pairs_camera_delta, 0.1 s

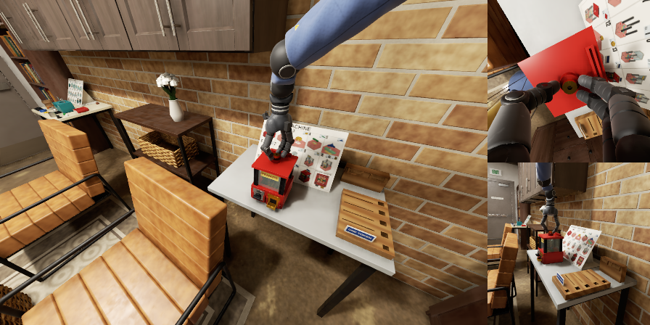R 136 -37 678, 5 80 60, 84 -36 40, 31, tips 0 -27 177, 15 26 178, -15 26 178. Base. Head 4 37. Camera 587, -2 -80 -60

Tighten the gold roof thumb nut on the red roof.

position x=+1 y=+0 z=-1 rotation rx=-0.3 ry=-19.0 rz=-13.5 grip=+1 thumb thumb_x=+0 thumb_y=+0 thumb_z=+0 index index_x=+0 index_y=+0 index_z=+0 middle middle_x=+0 middle_y=+0 middle_z=+0 | base forward=+0 left=+0 turn_left=+0.0
